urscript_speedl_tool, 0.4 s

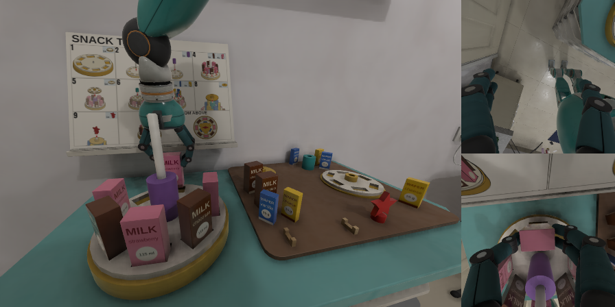R -148 133 362, -4 97 25, 99 0 16, 42, tips 0 -30 145, 12 28 146, -12 28 147. L -384 -59 -111, 0 100 0, 82 0 57, 126, tips 0 75 145, 12 -74 147, -12 -74 147. Base. Head -35 18. Camera 263, 0 31 95, 100 0 0

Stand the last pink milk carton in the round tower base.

speedl(in_tool([0.003, 0.000, 0.008, 0.03, -0.04, 0.03]), a=5) # right
rq_move(201) # right
set_thumb([0.000, 0.000, 0.000]) # right
set_index([0.000, 0.000, 0.000]) # right
set_middle([0.000, 0.000, 0.000]) # right
speedl(in_tool([0.000, 0.000, 0.000, 0.00, 0.00, 0.00]), a=5) # left
rq_move(0) # left
set_thumb([0.000, 0.000, 0.000]) # left
set_index([0.000, 0.000, 0.000]) # left
set_middle([0.000, 0.000, 0.000]) # left
set_base([0.000, 0.000, 0.000])
set_head([0.00, 0.00])
